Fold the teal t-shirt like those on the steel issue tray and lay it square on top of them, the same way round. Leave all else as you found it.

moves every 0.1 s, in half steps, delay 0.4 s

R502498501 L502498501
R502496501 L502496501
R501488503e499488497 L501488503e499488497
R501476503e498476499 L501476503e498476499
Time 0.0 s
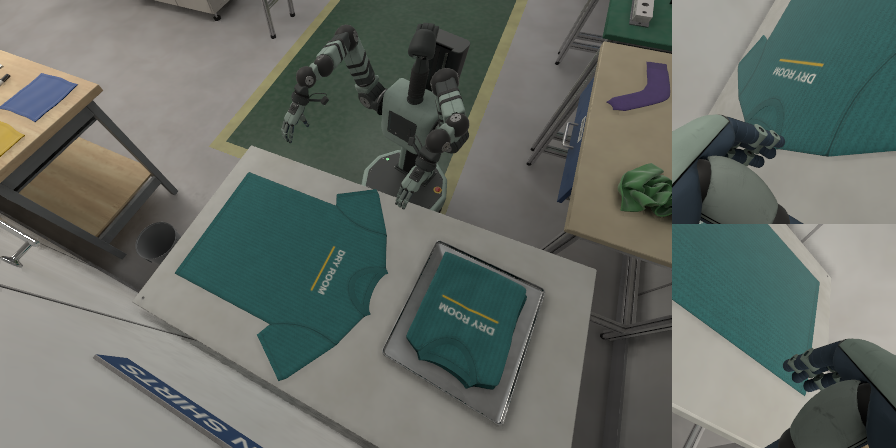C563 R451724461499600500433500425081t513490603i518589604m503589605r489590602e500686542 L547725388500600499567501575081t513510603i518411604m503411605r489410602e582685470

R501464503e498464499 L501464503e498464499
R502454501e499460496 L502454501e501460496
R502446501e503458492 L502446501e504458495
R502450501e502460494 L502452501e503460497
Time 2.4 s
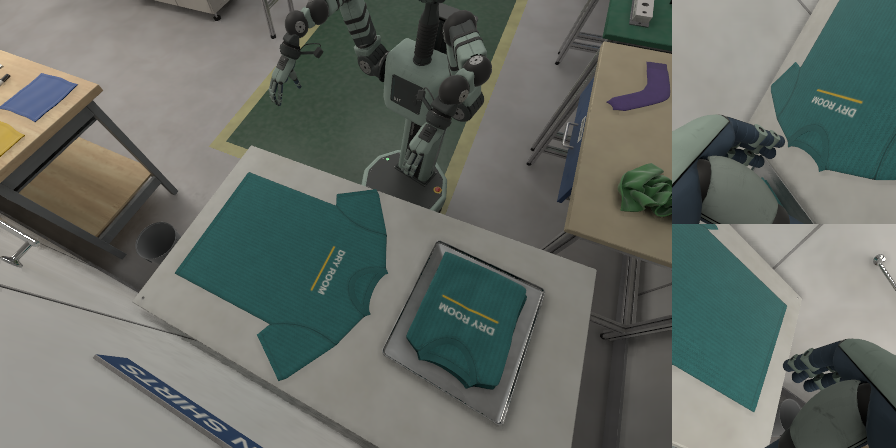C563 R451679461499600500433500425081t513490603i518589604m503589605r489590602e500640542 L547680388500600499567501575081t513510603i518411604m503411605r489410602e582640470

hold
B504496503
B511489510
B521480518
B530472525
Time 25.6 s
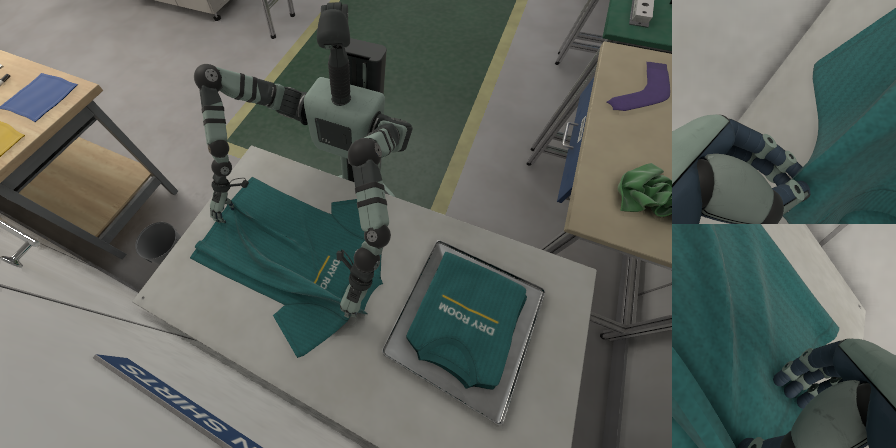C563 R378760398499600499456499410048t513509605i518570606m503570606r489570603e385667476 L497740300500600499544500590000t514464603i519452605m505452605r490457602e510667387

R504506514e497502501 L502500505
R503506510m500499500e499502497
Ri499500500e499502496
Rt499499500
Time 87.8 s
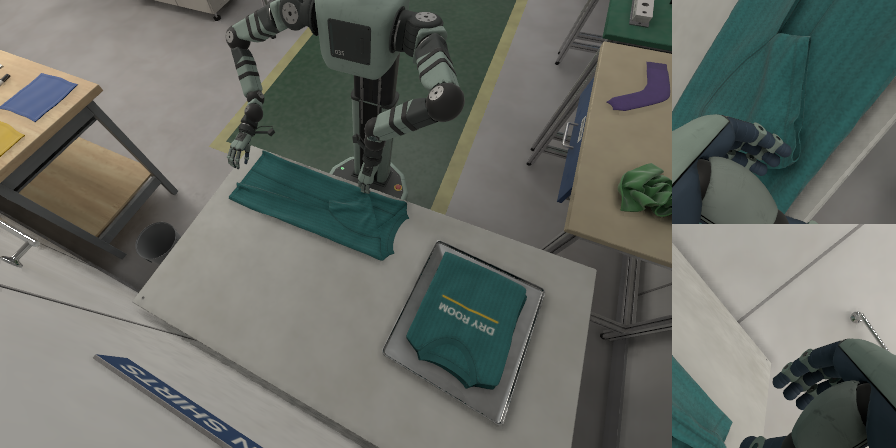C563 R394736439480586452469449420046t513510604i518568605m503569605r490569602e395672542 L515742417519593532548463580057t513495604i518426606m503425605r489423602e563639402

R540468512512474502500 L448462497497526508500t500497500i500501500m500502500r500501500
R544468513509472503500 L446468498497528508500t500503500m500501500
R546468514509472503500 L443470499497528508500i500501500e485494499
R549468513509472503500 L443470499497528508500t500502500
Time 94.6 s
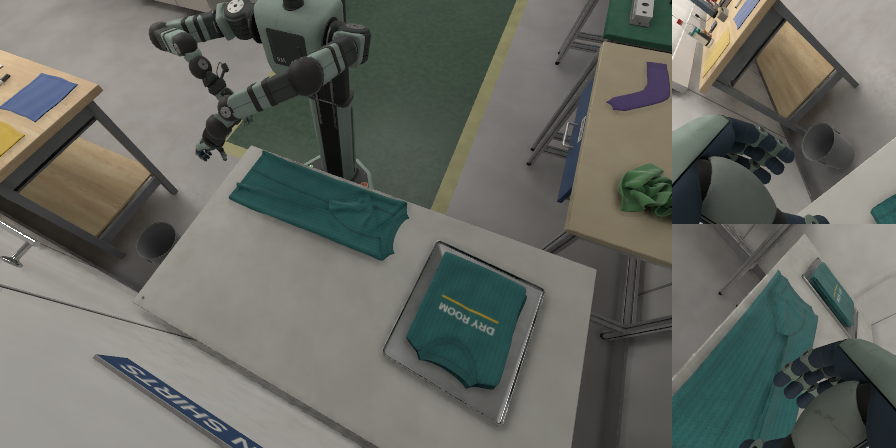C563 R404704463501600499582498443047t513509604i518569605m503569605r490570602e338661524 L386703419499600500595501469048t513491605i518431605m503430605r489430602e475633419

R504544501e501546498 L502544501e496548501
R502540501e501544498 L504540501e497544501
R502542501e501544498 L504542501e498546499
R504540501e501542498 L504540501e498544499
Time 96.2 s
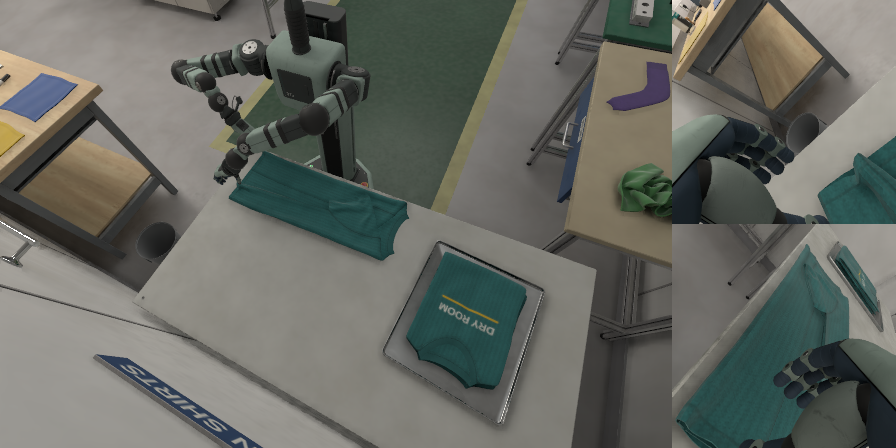C563 R404738463501600499582498443047t513509604i518569605m503569605r490570602e338696523 L386737419499600500595501469048t513491605i518431605m503430605r489430602e476668420

R502502501 L502502501
R504506501 L501506503
R504516501 L501514503
R504526501498498499500 L499526502499502497500
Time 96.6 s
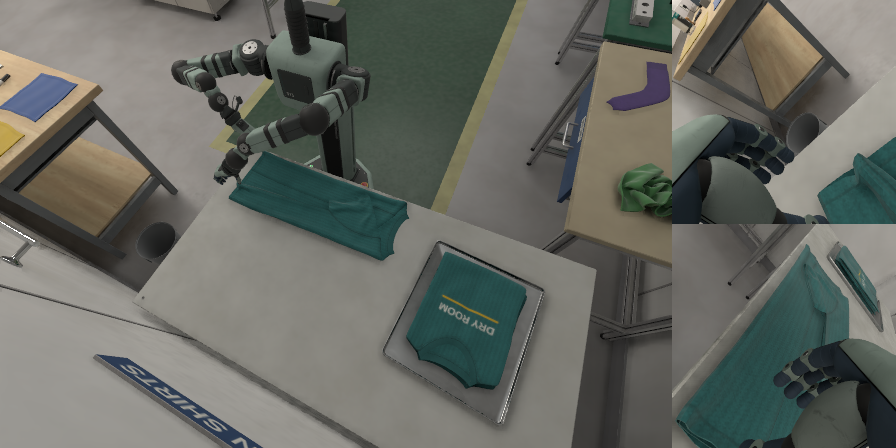C563 R404738464501600499583498444047t513509604i518569605m503569605r490570602e338696523 L386737419499600500595501469048t513491605i518431605m503430605r489430602e475667420

R502536501499498497500 L497536501
R502544501499498497500 L493542502499502497500
R504550501499498497500 L494548504499502497500
R504550499499498497500 L495548502499502497500
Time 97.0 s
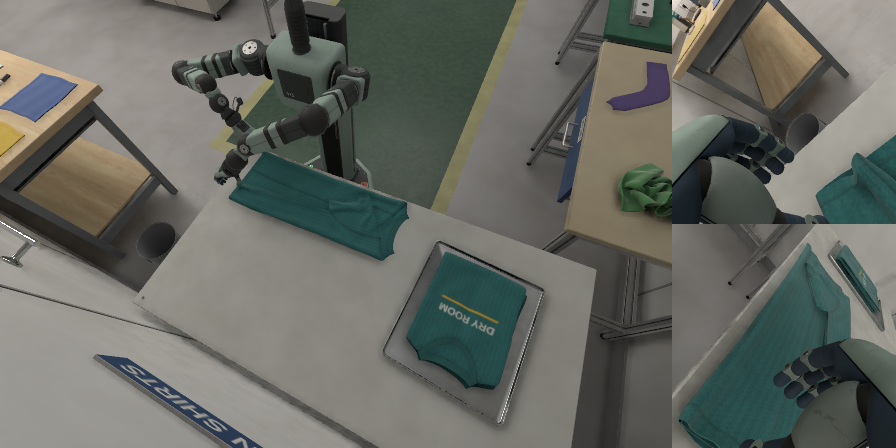C563 R404740464501600499583498444047t513509604i518569605m503569605r490570602e338697524 L386740419499600500595501468048t513491605i518431605m503430605r489430602e474669420

R504546499499498497500 L495546502501502498500
R506542500 L495540502501502498500
R504534501498498499500 L497532503
R504520501 L499520502498502499500
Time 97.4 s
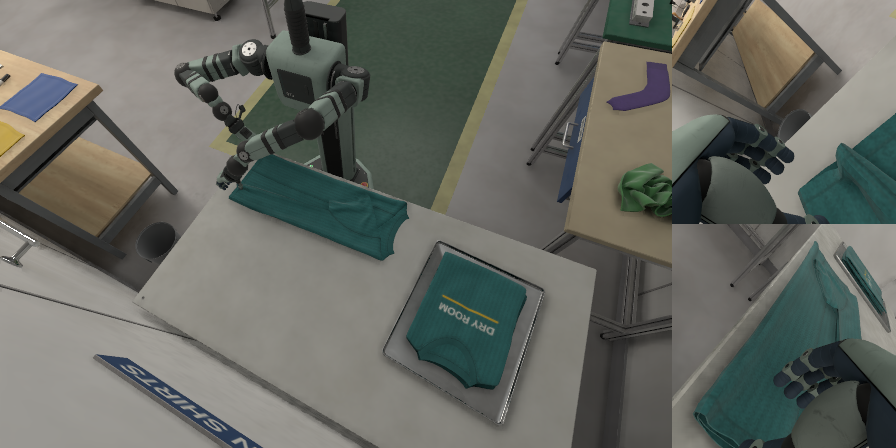C563 R404749463503600498583496445047t513509604i518569605m503569605r490570602e338701526 L384748419501600499594498467048t513491605i518431605m503430605r489430602e471673420

R502510501 L502510501
hold
L502500501
hold
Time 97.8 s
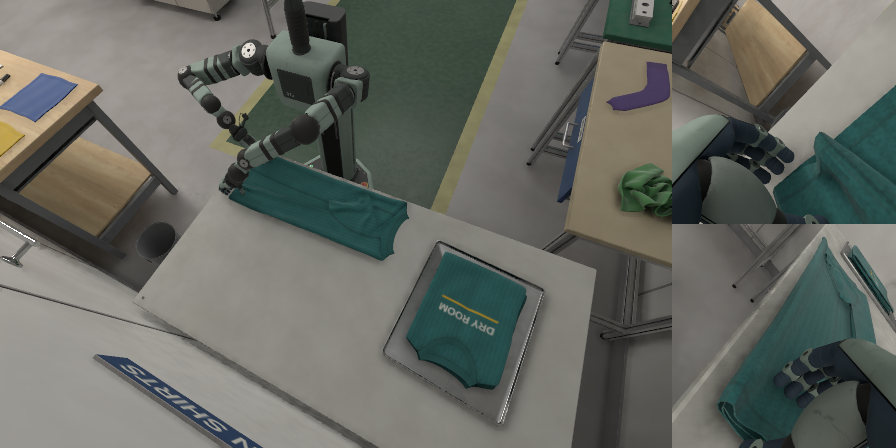C563 R405759463505600497584495446047t513509604i518569605m503569605r490570602e339705527 L383758419503600499594497466048t513491605i518431605m503430605r489430602e466680422

hold
hold
hold
hold
hold
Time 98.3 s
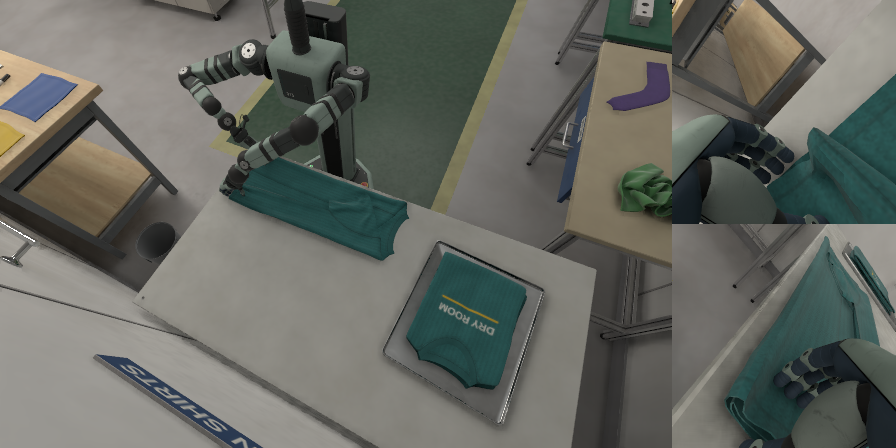C563 R405760463505600497584494446047t513509604i518569605m503569605r490570602e339705527 L382759419503600499594496465048t513491605i518431605m503430605r489430602e466680422

R504502501 L502500501
R504506501 L502504501
R502506501 L501506503
R502506501 L504506501
L504504501
R502504501500500500500 Lt500499500
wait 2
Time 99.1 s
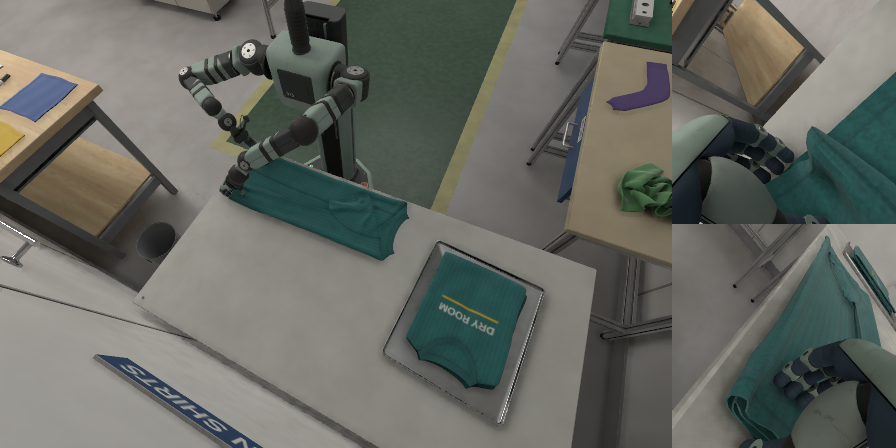C563 R405760463505600497584494446047t513509604i518569605m503569605r490570602e339706527 L382760419503600499594497465048t513491605i518431605m503430605r489430602e466681422

R504504501t500505500i500497500m500497500r500497500 L504502499t500497500i500504500m500504500r500504500
R506504500t500506500i500495500m500496500r500495500e504512495 L507502498t500495500i500505500m500505500r500505500
R509504499i500495500m500496500r500495500 L510502497i500505500m500505500r500505500
R507504498t500505500i500495500m500496500r500495500 L510502497t500495500i500505500m500505500r500505500
R507504498t500504500i500495500m500496501r500495500 L510502497t500496500i500505500m500505500r500505500
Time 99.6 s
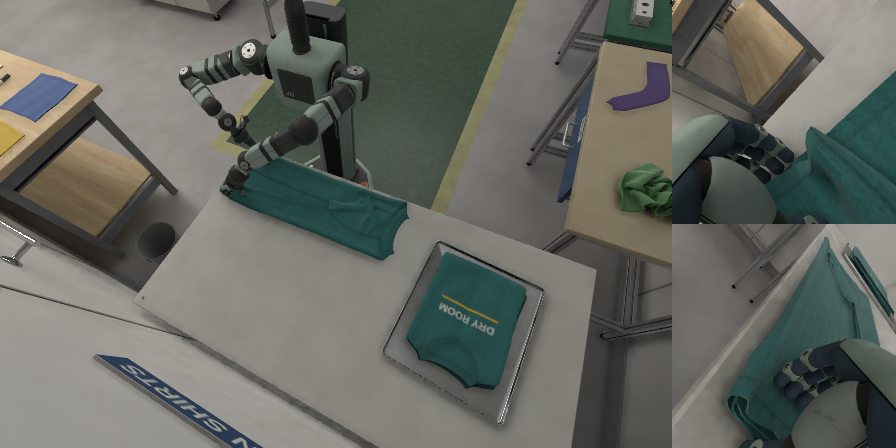C563 R405761463505600496584494446047t513509604i518569605m503569605r490570602e339706527 L382760419503600498594496465048t512491605i518431605m503431605r489430602e466681422

R507504498t500504500i500495500m500496501r500495500 L510502497t500496500i500505500m500506500r500505500
R509506499t500504500i500495500m500496500r500495500 L510502497t500496500i500505500m500506500r500505500
R509506499t500504500i500495500m500495500r500495500 L509504499t499496500i500505500m500506500r500505500
R506506500t500504500i500495500m500496500r500495500 L509504499t499496500i500505500m500506500r500505500
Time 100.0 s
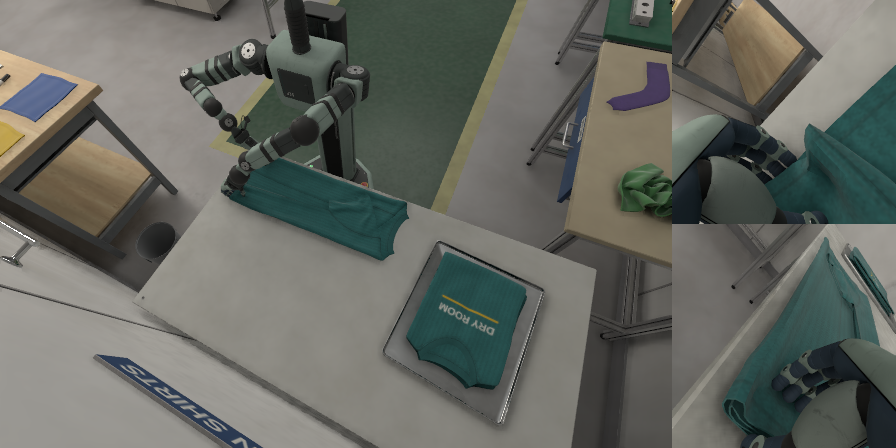C563 R406760462505600496584494446038t513513604i518564605m503565605r490564602e339707526 L383760419503600499594496465039t513487604i518436605m503436605r489435602e466680421

R506506500t500504500i500495500m500496501r500495500 L510504497t499496500i500505500m500506500r500505500
R506506500t500505500i500495500m500496501r500495500 L510504497t499496500i500505500m500506500r500505500
R506506500t500505500i500495500m500496500r500495500 L510504497t499496500i500505500m500506499r500505500
R506506502t500505500i500495500m500495500r500495500 Lt499496500i500506500m500506499r500505500
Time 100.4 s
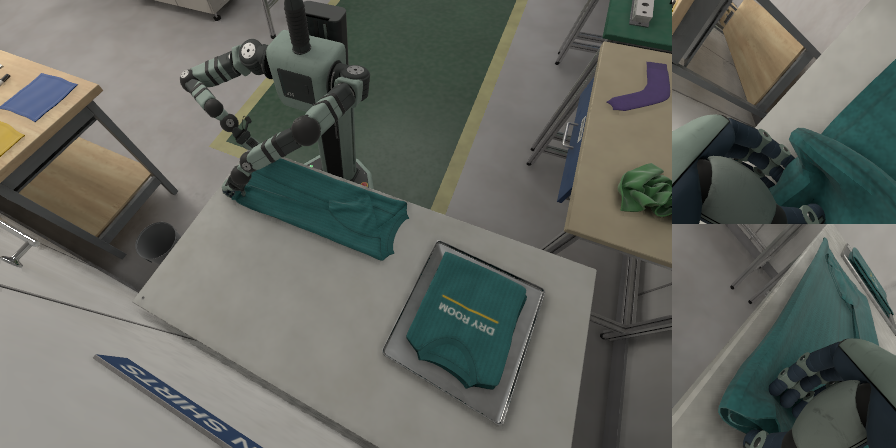C563 R408760462505600496584493446029t513517604i518558605m503559605r490558602e340708525 L384760418503600499594497465028t513483604i518442605m503443606r489442602e467680421

Rt500505500i500495500m500496500r500495500 Lt499496500i500506499m500506499r500505500
Rt500505500i500495500m500496501r500495500 L504504499t499495500i500507500m500505500r500505500
Rt500506500i500495500m500496501r500495500 Lt499495500i500506500m500505500r500505500
Rt500507500i500494500m500495500r500494500 Lt499494500i500506500m500505500r500506500
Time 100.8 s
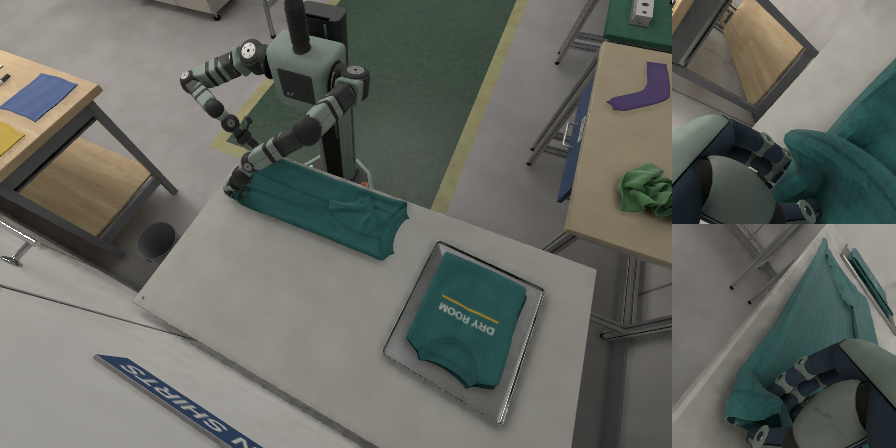C563 R409760461506600496584493446018t513522605i517552605m503553605r490551602e340708523 L386760418503600499594497465016t514478604i518448606m503451606r489449602e468680420

Rt500507500i500493500m500494500r500494500 Lt499496500i500508498m500506499r500506500
Rt500508500i500493499m500494500r500494499 Lt499496499i500504499m500502499r500506500
Rt500509499i500492498m500494500r500494499 Lt500481494i499512496m501506497
Rt501513496i500492497m501496498 Lt503467485i498518491m501510494
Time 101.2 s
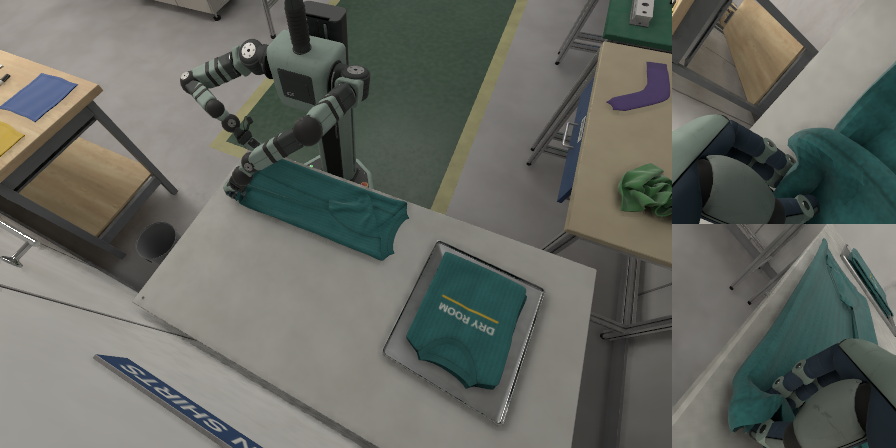C563 R409760461506600496584493447010t513525605i517548606m503549606r490546603e340708523 L386760417503600499594497465009t514476605i518453606m503455606r489454602e469680420

Rt503528488i498484493m501492496 Lt504460478i496523487m501513493
Rt505540478i497476488m501488494 Lt504461478
Rt506543475i496474486m501487493 Li497523487
hold
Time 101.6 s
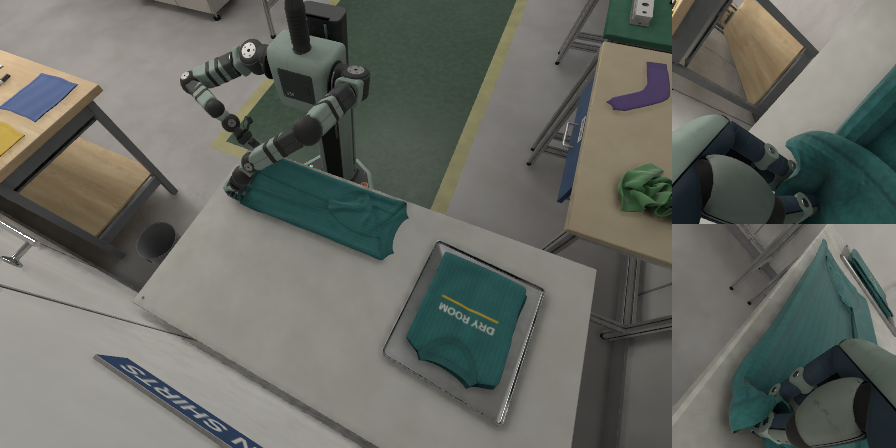C563 R409760461506600496584493447003t512528606i518544606m503544606r489541603e340708523 L386760417503600499594497465004t514474605i518458606m503458606r489460603e469680420

Lt504461478m501513492
hold
Rt506542474 L504504501i497524486m501514492
R501502503 L507498498
